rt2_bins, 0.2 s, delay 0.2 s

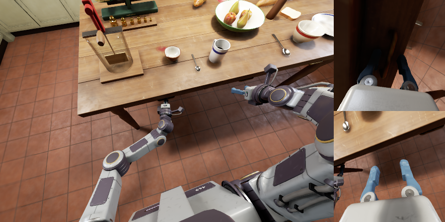R 361 -412 201, 64 -10 -76, -15 -99 0, 46. L 502 -109 42, 92 -31 -23, -24 1 -97, 36. Base. Camera 213 -18 625, 34 -11 -93, -32 -95 0

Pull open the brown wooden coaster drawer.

0 128 128 128 128 128 128 92 128 128 128 128 128 128 252 128 128 128
